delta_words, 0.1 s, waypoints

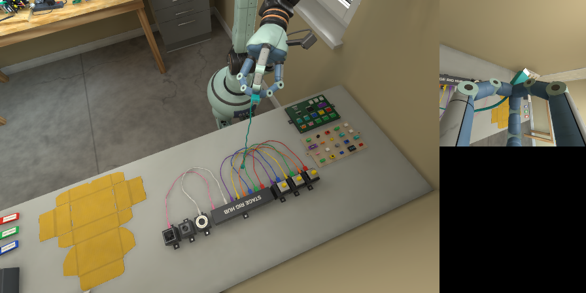R 63 377 309, -27 44 -86, -89 -45 6, 0, tips 0 -8 133, 6 3 131, -6 7 135. Base. Camera 1019, -4 90 44, 100 4 0

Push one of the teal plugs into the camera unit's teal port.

R left 16 down 5 away 42 tipaway 1 cw 13 tipright 1 open 12t500518485i480489481m522484475 B500500500
